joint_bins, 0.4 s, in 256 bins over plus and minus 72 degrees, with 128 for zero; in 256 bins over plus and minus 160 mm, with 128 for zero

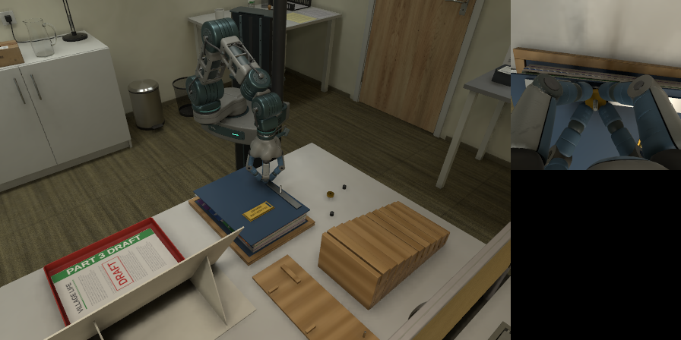R joints 0 -66 23 105 1 52 35, 384 352 838, 1 0 -100, 86 51 0, 18, tips 0 -19 156, 18 0 157, 0 18 157, -19 0 157. Torso joints 509. Base. Camera 1258 832 1597, -69 -41 -59, -51 86 -1

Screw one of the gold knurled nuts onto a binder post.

128 128 128 128 128 128 128 69 128 107 133 157 128 137 128 154 137 99 128 138 128 128 128 128
